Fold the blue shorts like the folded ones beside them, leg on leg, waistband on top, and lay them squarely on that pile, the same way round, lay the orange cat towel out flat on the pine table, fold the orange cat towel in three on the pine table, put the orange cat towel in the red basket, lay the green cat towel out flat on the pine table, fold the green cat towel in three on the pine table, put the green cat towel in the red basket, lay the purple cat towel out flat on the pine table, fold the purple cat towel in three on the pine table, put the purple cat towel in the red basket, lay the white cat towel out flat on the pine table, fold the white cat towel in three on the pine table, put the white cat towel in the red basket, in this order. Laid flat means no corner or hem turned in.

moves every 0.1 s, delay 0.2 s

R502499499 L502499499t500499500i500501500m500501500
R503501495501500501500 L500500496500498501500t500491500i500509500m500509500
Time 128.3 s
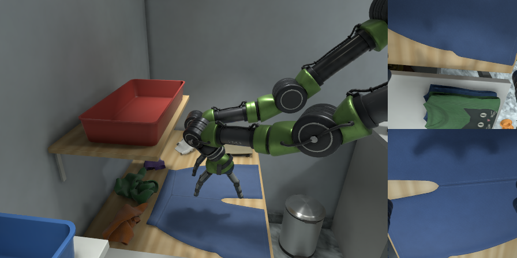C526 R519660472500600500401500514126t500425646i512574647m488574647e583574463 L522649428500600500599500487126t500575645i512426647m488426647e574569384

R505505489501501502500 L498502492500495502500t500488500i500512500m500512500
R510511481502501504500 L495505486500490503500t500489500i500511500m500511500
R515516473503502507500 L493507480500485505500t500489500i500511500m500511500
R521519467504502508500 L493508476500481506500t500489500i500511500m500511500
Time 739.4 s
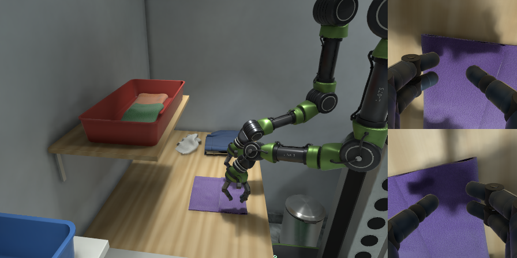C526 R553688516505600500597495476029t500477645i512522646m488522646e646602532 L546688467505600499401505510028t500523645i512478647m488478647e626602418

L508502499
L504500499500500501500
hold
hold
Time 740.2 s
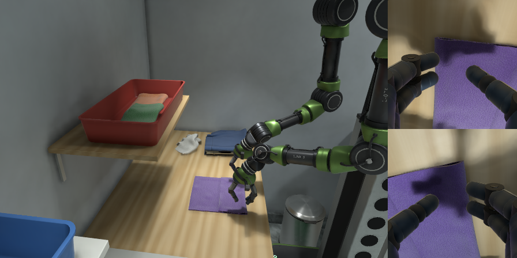C526 R558689515501600500597499475030t500476645i512523646m488523646e651601534 L552689467500600500401500510029t500524645i512478647m488477647e631602414

R504509499499500499500 L506509501500500498500
R504511499499499498500 L507511501
R504512499 L506511501500500498500
R503512499 L505512500
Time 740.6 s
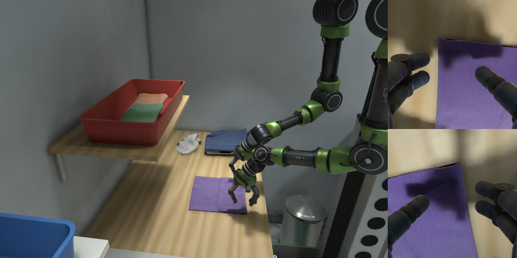C526 R559692515502600500597498476050t500466645i512533647m488533646e651601534 L553692467502600500401502510050t500534645i512468647m488467647e630602415

R503512499 L504512500
R503511500 L504512500
R503510500 L503511500
R502507499 L502508500
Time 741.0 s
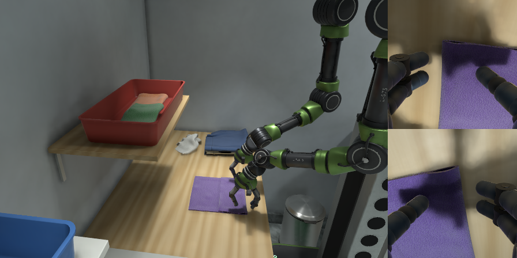C526 R560697515503600500597497476050t500466645i512533647m488533646e650601534 L555697467503600500401503510050t500534645i512467647m488467647e629602415

R502505499 L501506500
R501503500 L501503499
hold
hold
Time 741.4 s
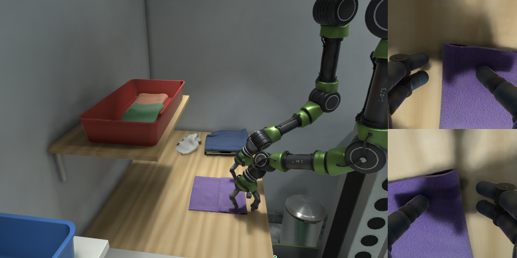C526 R561699515503600500597497476050t500466645i512533647m488533646e649602534 L555699467503600500401503510050t500534645i512467647m488467647e628602416

hold
L501500500
R501501499 L501501500
R501503499 L501503500
R501504500 L501503500
R501503500 L501503500
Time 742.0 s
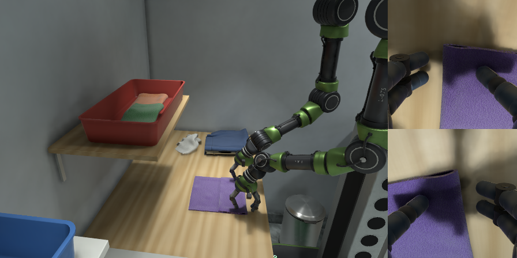C526 R561699515503600500597497476050t500466645i512533647m488533646e649602534 L555699467503600500401503510050t500534645i512467647m488467647e628602416

R501502500 L501502500
R501502500
Rt500500501
hold
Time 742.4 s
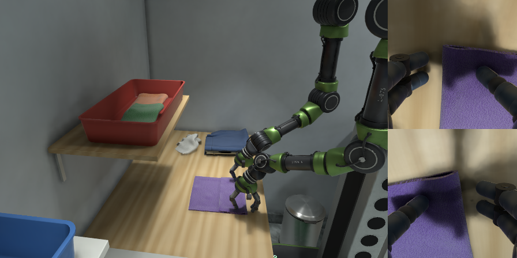C526 R561700515503600500597497476050t500466645i512533647m488533646e648602533 L555700467503600500401503510050t500534645i512467647m488467647e628602416

hold
R504500499500500499500 L503500500
R509501499 L508500499
R516501497 L516501498t500500501
R525501497 L523501496
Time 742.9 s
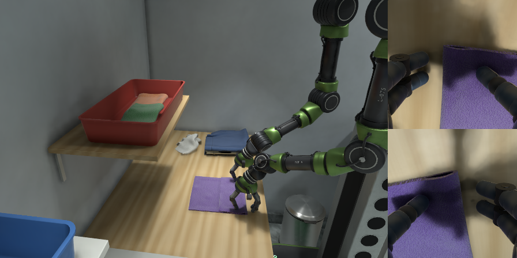C526 R561700515502600500597497476050t500465646i512533647m488533646e648602533 L555700467503600500401503510050t500534645i512467647m488467647e628602416

R531501496t500502500 L529501495
R534501495 L532501495t500498500
R533501495t500502499 L533501494
R533502495 L532501495
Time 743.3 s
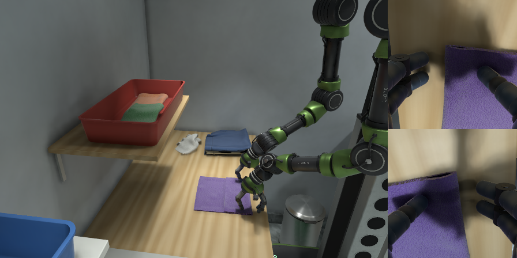C526 R568700514503600500597497476051t500465646i512533647m488533646e653601536 L563700466503600500401503510052t500536646i512467647m488467647e631602413

R533502496t500502499 L532501494t500498500
R533501495 L532501495t500498500
R532501496 L530501495
R530501496 L528501495t500498500
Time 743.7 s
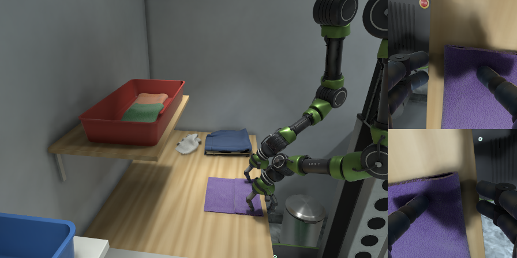C526 R581701512503600500597497476050t500466645i512533647m488533646e661599543 L575700465503600500401503510051t500535646i512467647m488467647e635600404

R525501496 L524501496t500498499
R520502497t500501501 L518501497
R513502498 L512501498
hold
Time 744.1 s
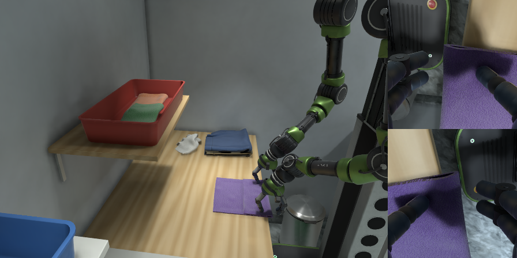C526 R589701511503600500597497476050t500466645i512533647m488533646e663597547 L582700464503600500401503510050t500534645i512467647m488467647e636599400

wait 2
L501501500
hold
Rt500503500 Lt500500501
R502501501500501501500 L500500500500501501500
R502499501501501504500 L500498500500501504500
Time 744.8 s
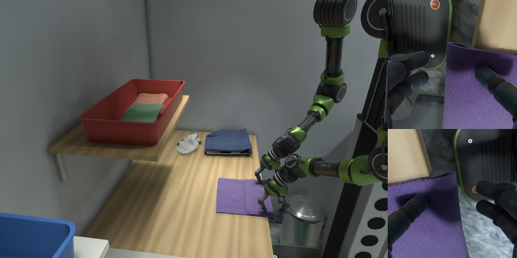C526 R591701510502600500597498476051t500465646i512533647m488533646e663596550 L584701463503600500401503510049t500533645i512467647m488467647e636599398

R502499501501501508500 L500499500501500509500
R502501501502500512500 L500501500502500513500
R502503500502500516500 L501503500503500516500t500501500
R502505500502500518500 L501504500503500518500
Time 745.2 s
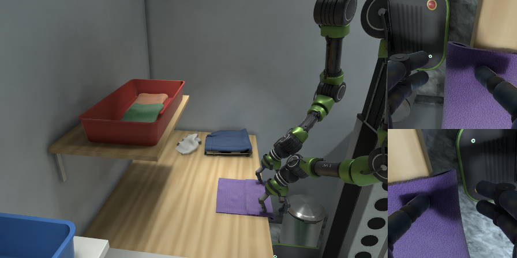C526 R591700511498600500597502476049t500467646i512533647m488533646e663596552 L584700463499600500401499511049t500533646i512467647m488467647e635598397

R501505499502500518500 L501505500503500518500
R501506499502500518500t500499499 L501505501503500518500
R500505499503500518500 L501505501503501518500
R499506499503500518500 L500505501503501518500
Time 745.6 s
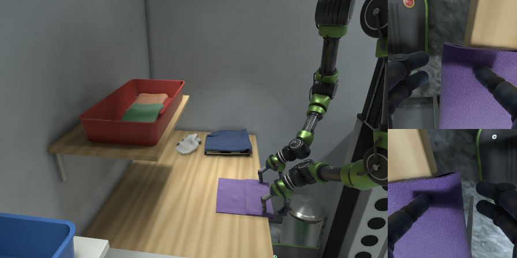C526 R591702511476597503594524476048t500468646i512533647m488533646e655596560 L584702463477597503403476510050t500534646i512467647m488467647e628598394

R498505499502500518500t500499500 L499506501503500518500
R497505499502500518500 L497506501503500518500
R496505500503500518500 L496505501503500518500
R495506500503500518500 L496505501503500518500
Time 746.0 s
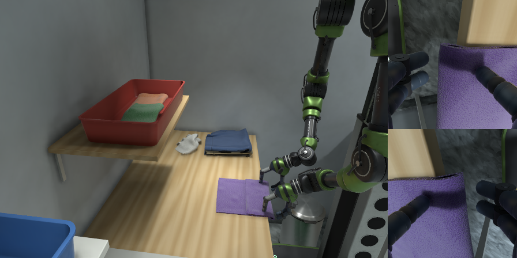C526 R591704511459591506588542477049t500467645i512533647m488533646e647597559 L584704463459591505410458510050t500534646i512467647m488467647e623599397

R494505500503500516500 L495505501503500517500
R493504501502500515500 L493504502502500515500
R492503501502500511500 L492503502501500511500
R492502501501500508500 L492502501501500508500
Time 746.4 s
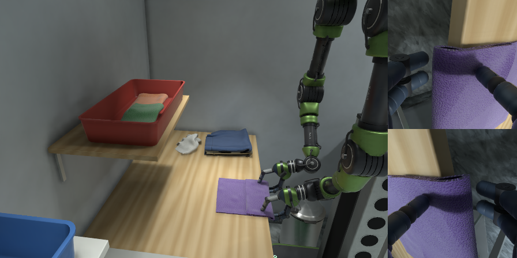C526 R588705511440580508577560478049t500467645i512533647m488533646e639600551 L582705463440580508421440508050t500534646i512467647m488467647e621601408

R494501501501500504500 L494501500
L497500500
hold
hold
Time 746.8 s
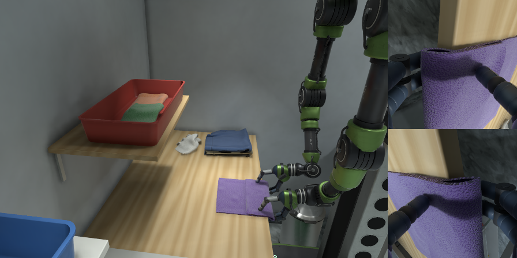C526 R585706512432572509570568479049t500466645i512533647m488533646e638601543 L578706464432572510428431507050t500534646i512467647m488467647e622602417

hold
R501498499t500504500i500495500m500495500 L501499500t500495500i500505500m500505500
R502497499 L501497500
R502496499t500504500i500495500m500495500 L502496499t500494500i500505500m500505500
R503496500t500504500i500495500m500495500 L503496499t500494500i500506500m500506500
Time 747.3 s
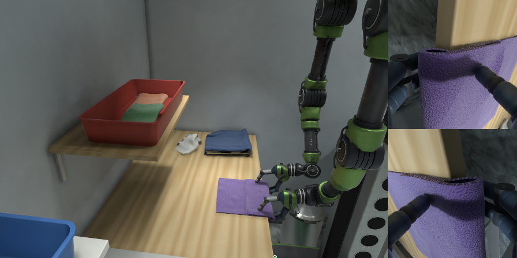C526 R585706512432572509570569479044t500469645i512530647m488530647e638601543 L578706464432572510428431507044t500531646i512470647m488470647e622602417

R503496500t500504500i500495500m500495500 L503496499t500494500i500506500m500506500
R503496500t500504500i500495500m500495500 L503496499t500494500i500506500m500506500
R503496500t500504500i500495500m500495500 L503496500t500494500i500506500m500506500
R503496499t500504500i500495500m500495500 L504496499t500494500i500506500m500506500
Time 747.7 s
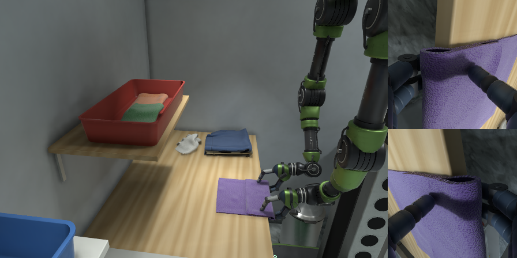C526 R586705512432572510570569479035t500473645i512525647m488526646e638601544 L579704464432572510428431507032t500525646i512476647m488475647e622602415

R504496499t500504500i500495500m500495500 L504495500t500494500i500506500m500506500
R504496499t500504500i500495500m500495500 L503495499t500494500i500506500m500506500
R503495499t500504500i500495500m500495500 L503495499t500494500i500506500m500506500
R503495500t500504500i500495500m500495500 L503496499t500494500i500506500m500506500
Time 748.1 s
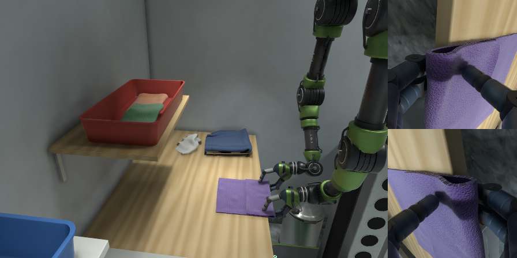C526 R587703511432572510570569479025t500477645i512520647m488520646e638601546 L580703464432572510428431507019t500518646i512482647m488482647e621602413

R503496500t500504500i500495500m500495500 L503496500t500494500i500506500m500506500
R503497500t500504500i500495500m500495500 L503497500t500494500i500506500m500506500
R503497499t500504500i500495500m500495500 L503497500t500494500i500506500m500506500
R503497499t500504500i500495500m500495500 L503497499t500493499i500507499m500507499
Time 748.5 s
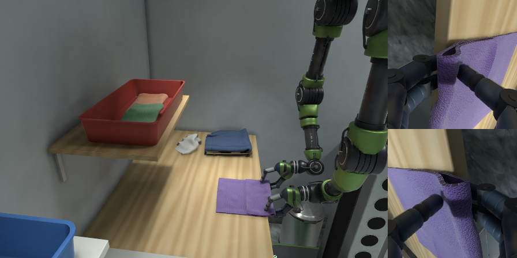C526 R588702511432572510570569479014t500483645i512513647m488514647e637601548 L581701464432572510428431507005t500511646i512489647m488489647e620602411

R502497499t500504500i500495500m500495500 Lt500492499i500507499m500507499
Rt500504500i500495500m500495500 L502498499t500497499i500508499m500508499
R501498500t500504500i500495500m500495500 Lt500497498i500504499m500508499
R501499500t500505500i500494500m500494500 Lt500482492i500513494m500513494
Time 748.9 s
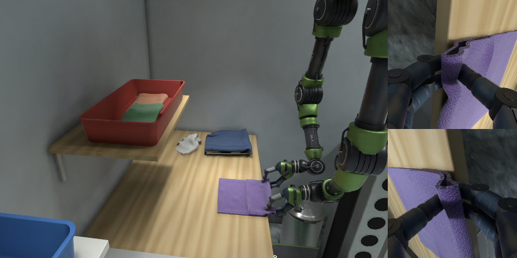C526 R589701511432572509570569479006t500486645i512509647m488509647e636600549 L582701464432572510428431507002t500510648i512491648m488491648e620602410

Rt500506500i500494500m500494500 Lt500469483i500522488m500521488
Rt500501499i500493499m500493499 Lt500461474i500528483m500528482
Rt500510496i500492496m500491496 Lt500463475m500528483
Rt500523489i500482491m500481491
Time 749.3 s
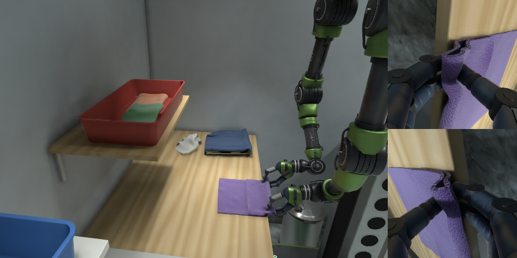C526 R589701511432572509570569479003t500486647i512506648m488507649e636600549 L582701464432572510428431507000t500508647i512493648m488493648e620602410

Rt500534480i500475485m500474485
Rt500536477i500473483m500472483
hold
Ri500474484
R500498501500500498500t500534478 L499497499499500499500
R498493500499500496500 L498493499499500496500
R495486500499500492500 L495487500499499492500
R492480501498500488500 L492480500498499488500
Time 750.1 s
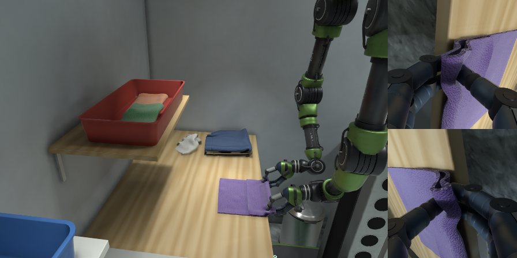C526 R589700511433573509571568479000t500488646i512503647m488505647e637600551 L582700464432573509427432507000t500508647i512494647m488493647e620601408

R489475501498500485500 L489476501498500485500
R487473501498500484500 L487473501497500484500
R484473501498500484500 L485473501498500484500
R482474501497500484500 L483474501498500484500
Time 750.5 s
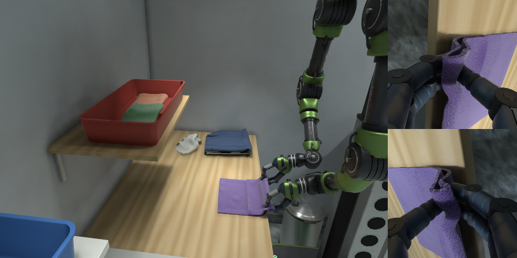C526 R587696511442581508578558478000t500488646i512503647m488505647e642597560 L580695464442581507420441508000t500508647i512494647m488493647e621600398

R480475502497500484500 L481476501498500484500t500465476
R479476503497500484500 L479477502498500483500
R477478503497500484500 L478478502498500483500
R475479504497500483500 L476480503498500483500
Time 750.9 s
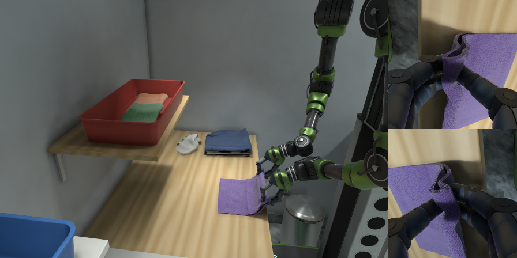C526 R581687511462592506589538476000t500488646i512503647m488505647e662594560 L574686464461592504408461509000t500508646i512494647m488493648e633597390

R473481504497500483500 L474482504498500483500
R472483504497499483500 L472484504497500482500
R471487505497499482500 L471486504497501482500
R470490505497500482500t500533479 L471489504497501482500
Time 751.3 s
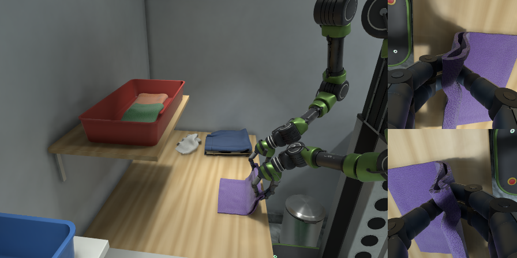C526 R574681512480598504595521475000t500489645i512503647m488505647e667595551 L568681465479598502403479510000t500508646i512493647m488493648e639597395

R471493505497500482500 L472493504498500482500
R473495504498500484500 L474496504498500483500
R478497503498499486500 L478497503498500486500
R483497503498499490500 L484498502498501490500
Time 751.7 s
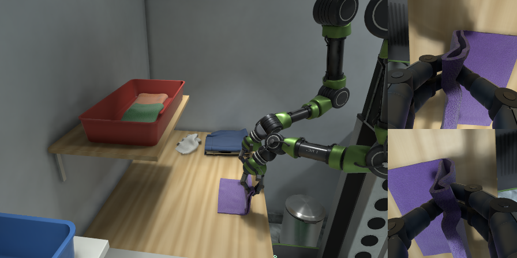C526 R565677513501600500597499475000t500489645i512503647m488505647e659599538 L559677467500600499401500510000t500507646i512493647m488493648e637600408

R490498502499500493500 L490498501499500494500
L496498500499500497500
hold
hold
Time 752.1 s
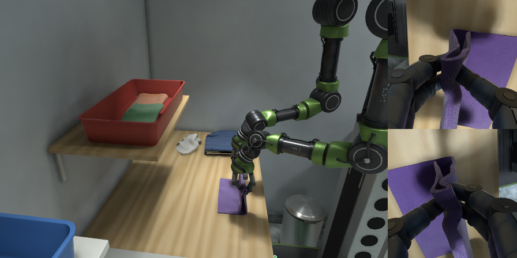C526 R558677514514599498596485476000t500489645i512503647m488506648e649602533 L552677468514599498402514511000t500507646i512493647m488493648e629602416

L500500499500500500500
hold
L500500500
hold
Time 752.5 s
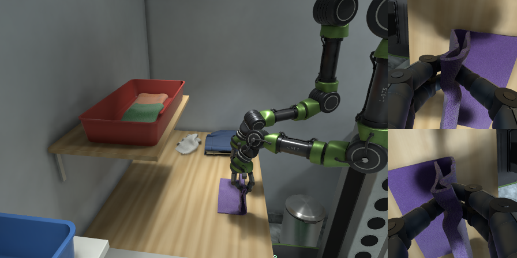C526 R558677514516599498596484476000t500489645i512503647m488506648e648602533 L552676467515599497402515510000t500507646i512493647m488493648e629602416

L501499500
hold
hold
hold
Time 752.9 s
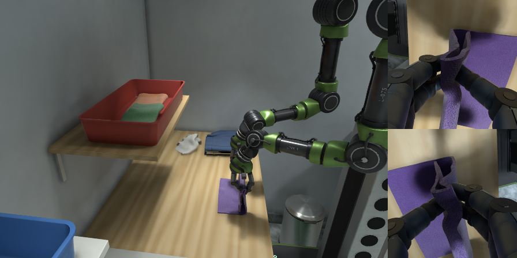C526 R558677514515599498596484476000t500489645i512503647m488506648e648602533 L552677468515599497402516510000t500507646i512493647m488493648e628602417

hold
hold
hold
hold
hold
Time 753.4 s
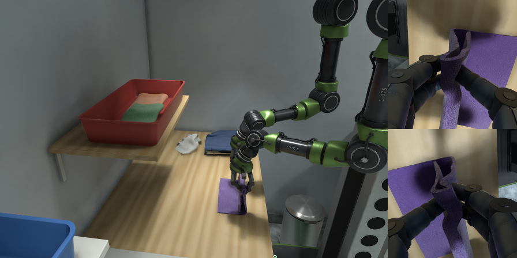C526 R558677514515599498596484476000t500489645i512503647m488506648e648602533 L552677468515599497402516510000t500507646i512493647m488493648e628602417

R502500500500500498500 L502500499500500498500
R503500500499500495500 L504500499499500495500
R504501499499500491500 L505501499499500491500
R504502499498500489500 L505502499498500488500
R502507499498500488500 L503507500498500487500
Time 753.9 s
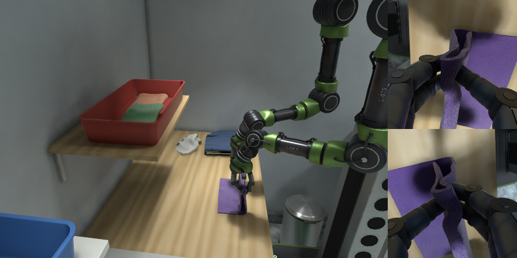C526 R558677514518598498595482476000t500489645i512503647m488506648e647602533 L552677467517598497402518510000t500507646i512493647m488493648e628602417

R500511500498500488500 L500511500498500488500
R494511501499500488500 L494511501498500489500
R489509501499500490500 L489508502499500490500
R485505502499500492500 L485505503499500492500
